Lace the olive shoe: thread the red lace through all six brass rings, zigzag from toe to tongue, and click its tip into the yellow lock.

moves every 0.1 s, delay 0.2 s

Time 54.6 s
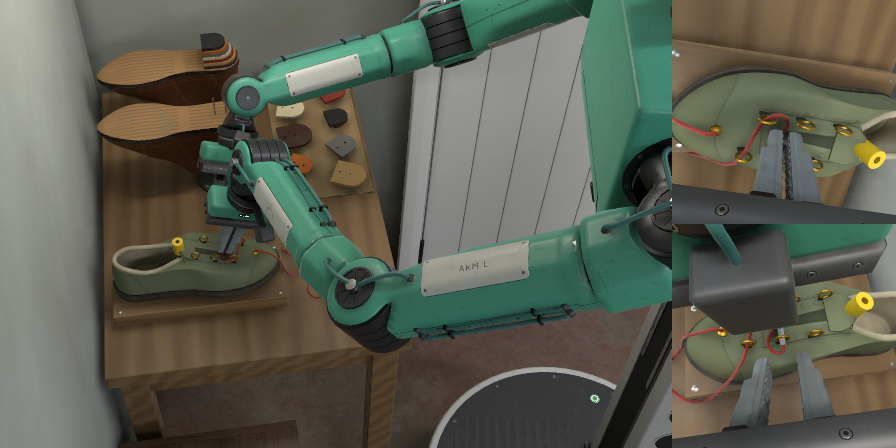C551 R460831522485575435407467484022e557778583 L460833508467594492407466485004e521759432

R502494495503500493500 L503495490502501501500
R502494496503500493500 L502495494505503505500
R502495496504499493500 L501496497507506509500
R502496495504499493500 L500497499508507511500
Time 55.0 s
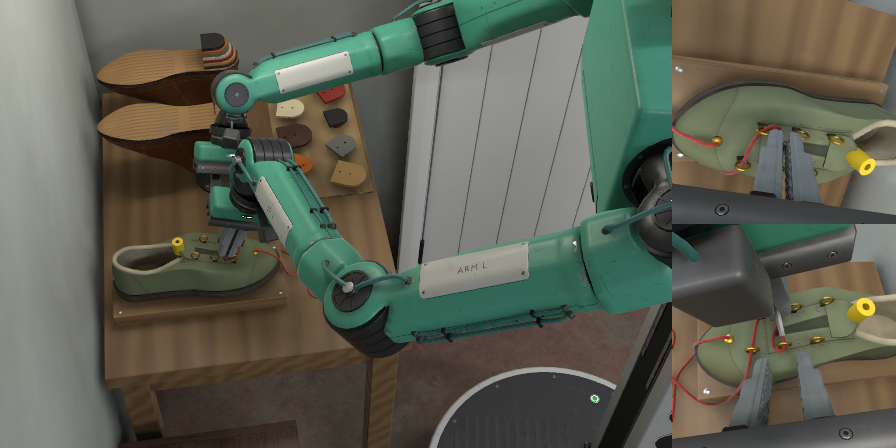C551 R460829521493578438404478483022e553775581 L461831504464593494408463486004e521759426

R501496494503500493500 L500497499508507512500
R501497493503500492500 L500497498508507512500
R502498492503499492500 L500496498508507512500
R502498492503499493500 L500496499508507512500
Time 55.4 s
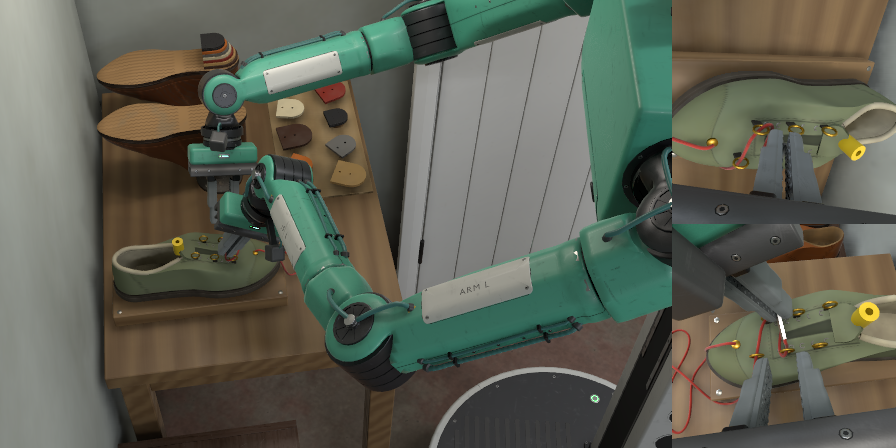C551 R460828519503581442402490481022e547772578 L461830504449585509414449490004e522762415

R501498492503500493500 L501496499508507512500
R501497493503500494500 L501496499508507511500
R502498494502499495500 L501496499506505509500
L501498499503503505500
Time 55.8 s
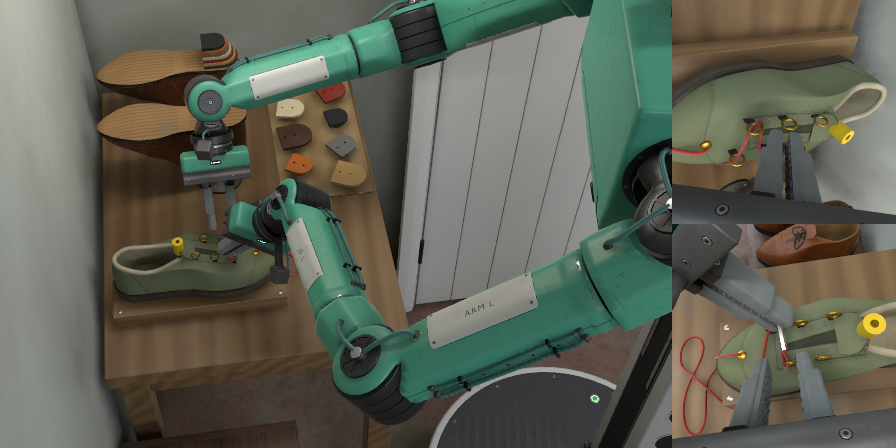C551 R460827516511583446402500480022e543769573 L460829504437574524423437492004e524765406

hold
hold
hold
R502501496500500500493
